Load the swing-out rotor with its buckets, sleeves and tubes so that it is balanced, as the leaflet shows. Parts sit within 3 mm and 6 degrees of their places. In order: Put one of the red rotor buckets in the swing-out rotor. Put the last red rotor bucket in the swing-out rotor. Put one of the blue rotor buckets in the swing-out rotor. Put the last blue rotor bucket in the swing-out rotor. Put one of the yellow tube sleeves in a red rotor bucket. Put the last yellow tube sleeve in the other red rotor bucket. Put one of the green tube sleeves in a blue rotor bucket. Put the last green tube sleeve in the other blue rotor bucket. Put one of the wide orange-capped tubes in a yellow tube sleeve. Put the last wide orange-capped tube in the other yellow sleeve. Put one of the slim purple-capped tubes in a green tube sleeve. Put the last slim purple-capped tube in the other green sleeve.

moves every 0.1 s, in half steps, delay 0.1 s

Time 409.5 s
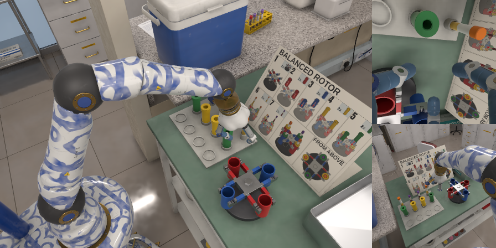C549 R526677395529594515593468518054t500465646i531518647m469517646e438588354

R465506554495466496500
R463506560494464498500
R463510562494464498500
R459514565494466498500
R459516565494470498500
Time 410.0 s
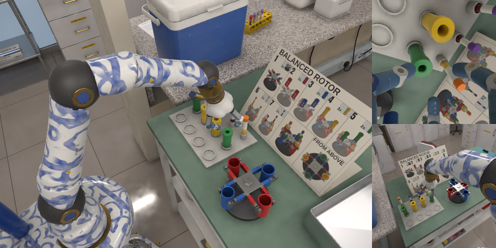C549 R516680411527594519580467549054t500465646i531518647m469517646e437588358

R471520548496480499500
R484524526500488500500
R493516510
hold
hold
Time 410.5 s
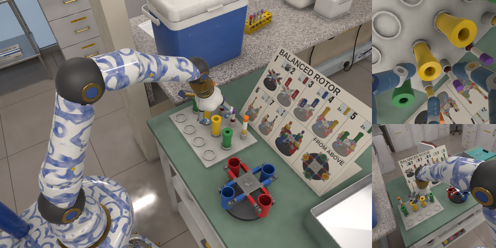C549 R510684421525595521573467561054t500465646i531518647m469517646e438590361

hold
hold
hold
hold
hold
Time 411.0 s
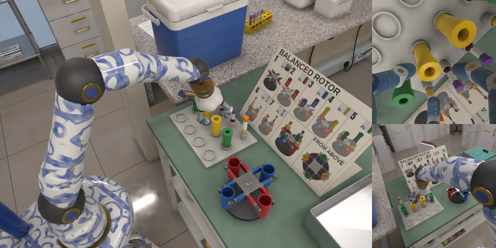C549 R510684421525595521573467561054t500465646i531518647m469517646e438590361

R500516500t500501500i499499500m501500500
R502530501t500505500i495497500m504498500
R502532501
R499526498498500499500t500505500i495498500m504498500
R498512499t500504500i495498500m504498500
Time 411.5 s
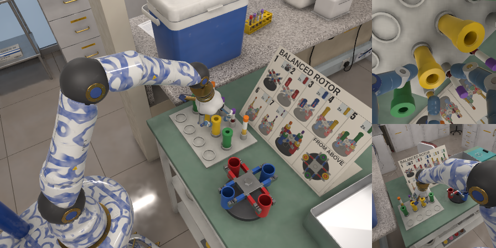C549 R511690421525595521573468561046t500470646i527515647m473516646e440591362

R500502500t500504500i495497500m504498500
Rt500504500i496497500m504498500
Rt500504500i496497500m504498500
R500500500t500504500i495497500m504498500
Rt500499500i499500500m504498500
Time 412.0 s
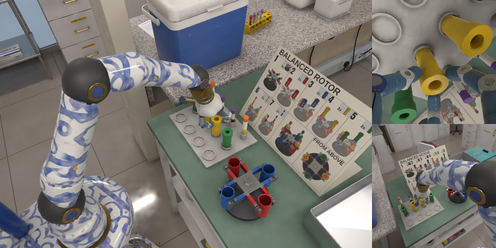C549 R511691421525595520573468561035t500475647i521513647m478513647e440591363

Rt500503499i495497498m503498499
Rt500506498i491495496m507496497
R500498500
R500484500t500506498i492495496m507496497
R500466500
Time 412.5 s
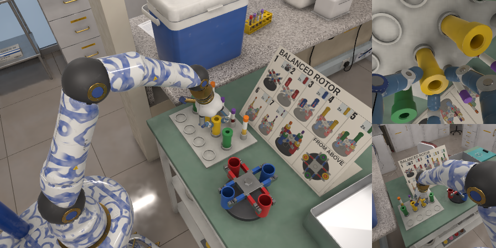C549 R511690421525595520573468561033t500475647i520512647m478512646e439591362

R501448498
R502434494
R505416483502506501500
R509408469502510501500
R517412451502514501500t500508497i491494496m509496496
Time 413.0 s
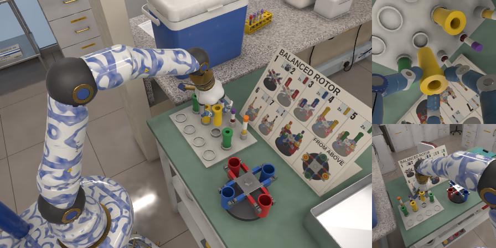C549 R512670417526594521575467558033t500475647i520512646m478512646e434587356

R524428434502518501500i490494496m510495496
R529448419502522501500t500509497
R532466407500524500500
R534482402500524500500t500506497i493496497m506497497
R534494402500524500500
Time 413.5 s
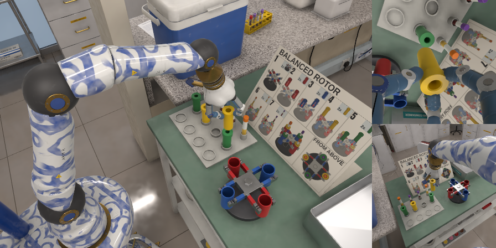C549 R519657394530594517585466541032t500476647i520512646m479512646e429583347

R534498402498524499500i493495497
R536500400498526499500t500506498
R536500400499526502500
R534500402499524504500
R534502402496522505500
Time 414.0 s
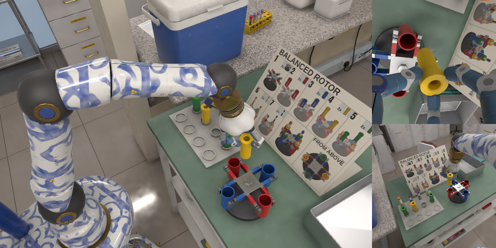C549 R529657366531595509593467520033t500475646i521511646m479512646e431583343

R536502402496522505500
R535506406496518505500
R530508413497516503500
R522514434498512501500
R514516460498506501500
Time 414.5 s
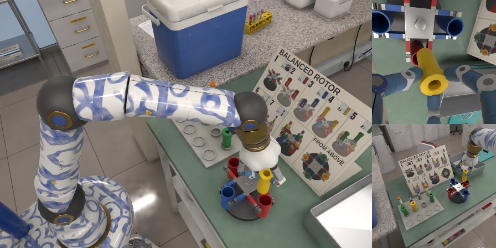C549 R537659341528596502596472505033t500475646i521511646m479512646e439586341

R507510483t500507498i492495497m507496498
hold
R498500499
Rt500507497
hold
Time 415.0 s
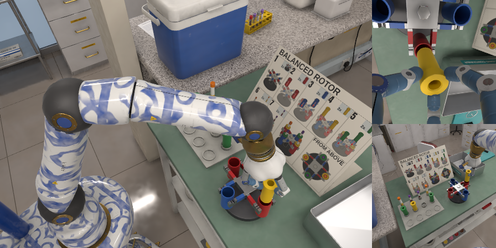C549 R538661339528596501596472504032t500475646i521511646m479512646e440586341

R499504502
R499510502499500502500t500506498i493495497m506497498
R500514500
R500514500
R500514500
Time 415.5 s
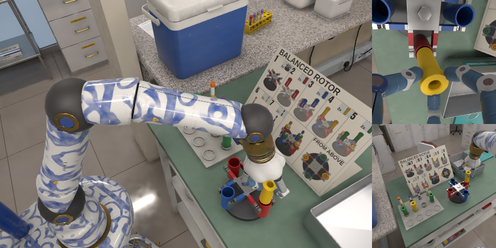C549 R538663339527596501596473504033t500475646i521511646m479512646e441587341

R500518500
R500528500
R500538500
R500542500
R500542500
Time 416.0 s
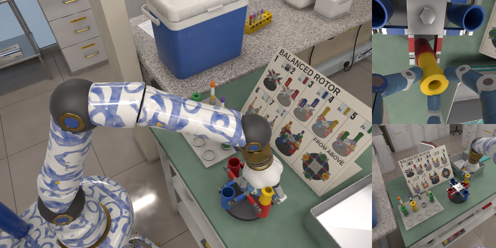C549 R538672339527596501596473504033t500475646i521511646m479512646e443588342

R500542500
R500540500
R500528500
R500514500
hold
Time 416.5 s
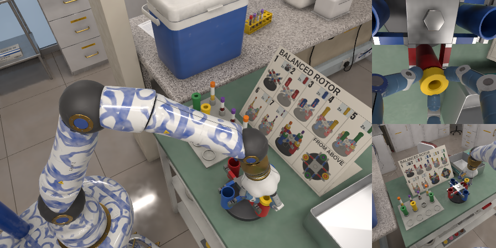C549 R538681339527596501596473504033t500475646i521511646m479512646e446589342

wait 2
Rt500503499i496498499m503498499
R500496500t500501500i499500500m501500500
R500484500t500499500i501500500m499501500
R499472504t500498500i502501500m499501500
R492464519500498500500t500498500m498501500
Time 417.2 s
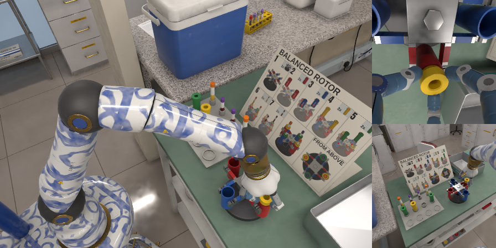C549 R538678339527596501596473504036t500474647i522512647m477513646e445588342

R486462540501494498500t500497500i502501500m497501500
R473476567501488496500t500492500i508505500m493504500
R465492590502484494500
R460500599504480495500m495503500
R462504599504476495500t500498500
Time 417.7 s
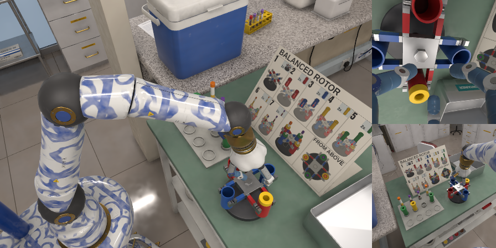C549 R530673359530595506594469516052t500466647i530517647m471517646e436585344

R462508599501474496500
R461510601501474496500
R462508599501474498500
R462508599500472500500
R461510601502472501500
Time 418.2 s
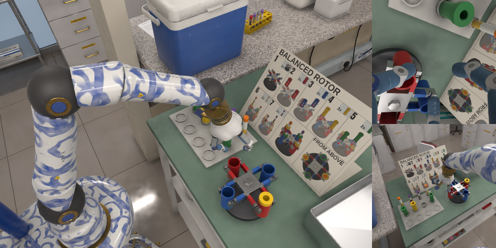C549 R520675387531594514586466539054t500465647i530517647m470517647e432584349

R462510599500472500500
R462510599500472500500
R462510599500474500500
R462510599500476500500
R462512599502476501500
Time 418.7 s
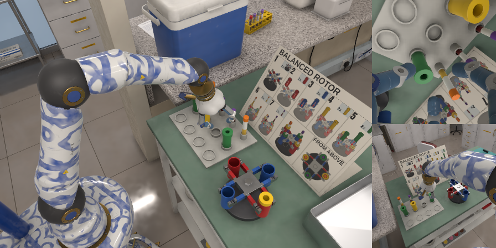C549 R509678416526594520573467559054t500465647i530517647m470517647e433587357

R465514596501478502500
R467516588499482502500
R477522562500488500500
R486524533
R494516513502498501500
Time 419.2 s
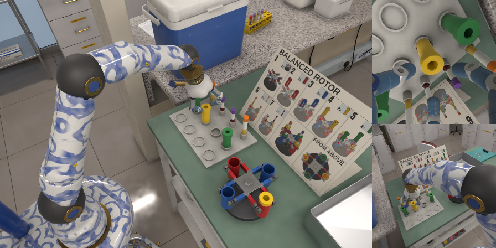C549 R502683435522595523565468569054t500465647i530517647m470517647e437592367

hold
hold
hold
hold
R502516499t500503500i497499500m502499500
R502530499t500505500i495497500m504498500
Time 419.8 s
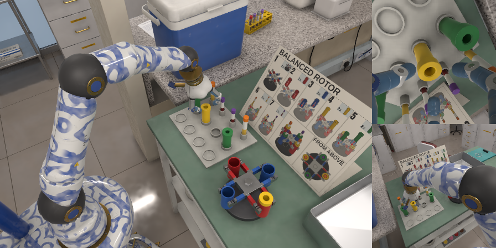C549 R502685436522595524565468569054t500465647i530517647m470517647e437592367

R500532500t500505500m504498500
R500524500t500505500i495497500m504498500
R500514500t500505500i495497500m504498500
Rt500505500i495497500m504498500
Rt500505500i495497500m504498500
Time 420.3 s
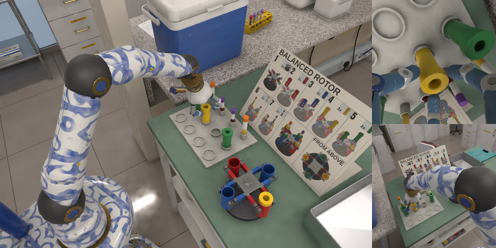C549 R502691436522595523565468569039t500473647i523513647m475514647e439594369

Rt500505500i495497500m504498500
Rt500500499i499500499m504498500
Rt500502499i497498498m501499499
Rt500506498i492495497m505497498
Rt500510497i488493495m509495496
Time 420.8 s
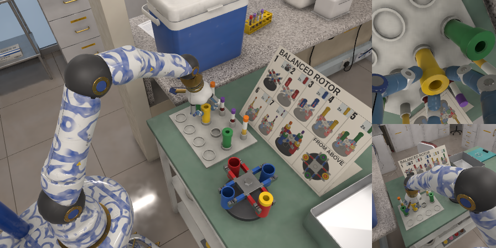C549 R502691436522595524565468569035t500475647i522513647m478513647e439594369

R500496500t500508497i490494496m508496497
R500484500i491494496
R501468498
R502450494502502501500
R504436487502504499500
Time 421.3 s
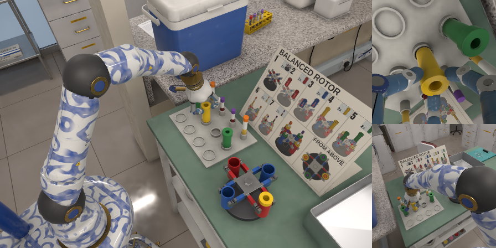C549 R502686436522595524565468569033t500476646i520512647m478512646e437592366

R511430464501508498500
R516430440500514500500
R521438423502518501500
R524450413502520501500t500508497i490493495m509495496
R526464408499522502500t500509497i489492495m511494496
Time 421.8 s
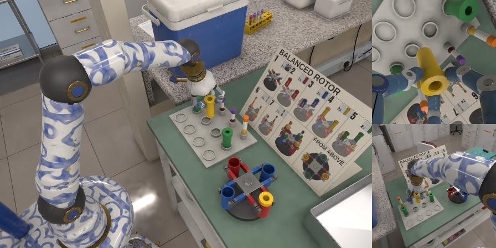C549 R506668421526594523572466560032t500476646i520512647m478512646e430585355

R528470406499524502500i488492495
R529474404498524501500m511494496
R528476402497524503500
R527478404496524505500
R529480404496522507500
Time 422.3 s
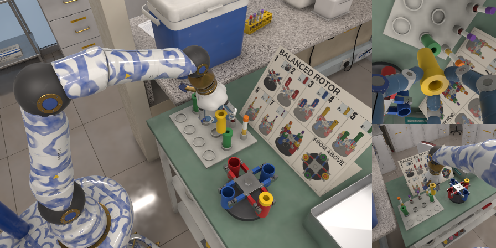C549 R514661394528595516585468542032t500476647i520512647m479512646e426582346

R528482406496520505500
R526488414495516503500
R519498437495512503500t500508497i490494496m508496497
R512508462t500507497i492494496m507496497
R506508481
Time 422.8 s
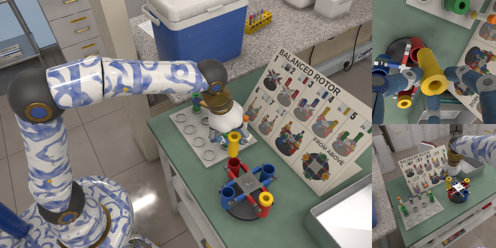C549 R520658372526596509591472530032t500476647i521512647m479512646e427582343

R502502494
hold
hold
R499512502498502499500
R501526504496502499500
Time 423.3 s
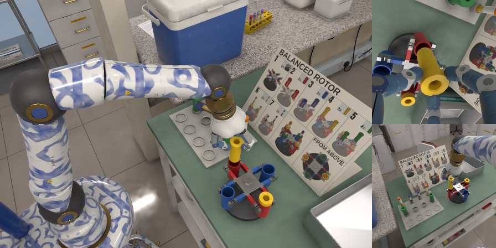C549 R520660370526596508591472529032t500476647i521511647m479512646e427582343

R501524504
R500516500
R499514498
R500518500
R500528500
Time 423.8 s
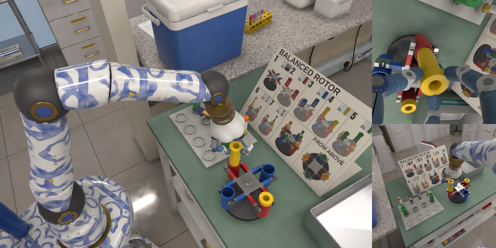C549 R520666371527596507591473530032t500476647i521511647m479512646e429582344

R500538500
R500542500
R500542500i492495497
R500542500
R500540500501500498500
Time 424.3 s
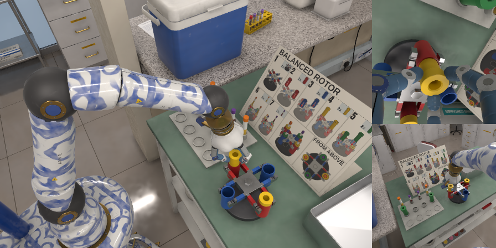C549 R520677371527596507591473530032t500476647i521511647m479512646e432584346

R500528500
R500514500
Ri491495497
Rt500508497i490495496m508495496
Rt500509497i489494496m509494496
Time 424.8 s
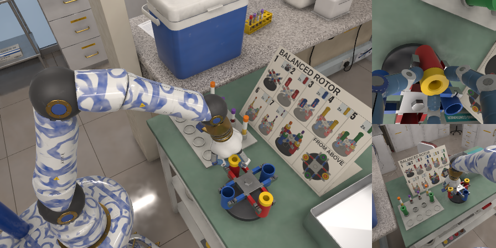C549 R520681371527596507591472530032t500476646i521511647m479512646e433584347

Rt500510497i488493495m510494496
Rt500507498i491495497m508496497
Rt500503499i497498499m503499499
R502496501t500499500i501500500m500501500
R502486501t500499500i501501500m499501500
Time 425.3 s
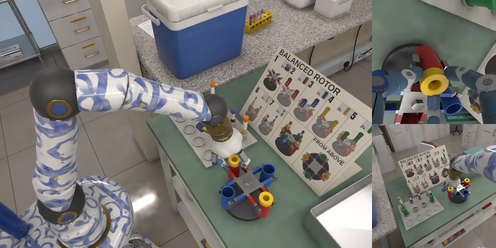C549 R520681371527596507591472530034t500475647i521512647m478512646e433584347

R499476502t500498500i502501500m498501500
R498466512500498500500t500498500i502501500m498501500
R498464527500496500500t500494500i506504500m495503500
R498482556502490499500t500492499i508505499m493504500
R497502580502482499500m494504500
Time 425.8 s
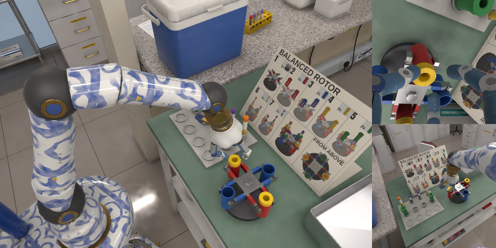C549 R520674377527596509590471533046t500469647i527515647m473515646e431584347

R495516593502478499500t500496500
R495522593503478497500
R492526588504480495500
R493530577503482497500
R497532551502488499500
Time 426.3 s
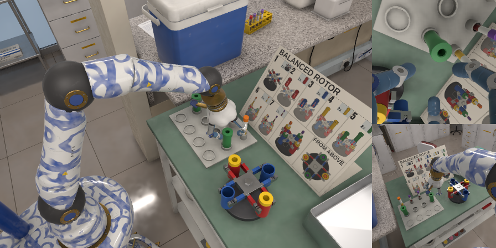C549 R519680402527595516581469549055t500465647i531517646m470517646e437588356

R501528525
R498516508502498499500
hold
R500500500
hold
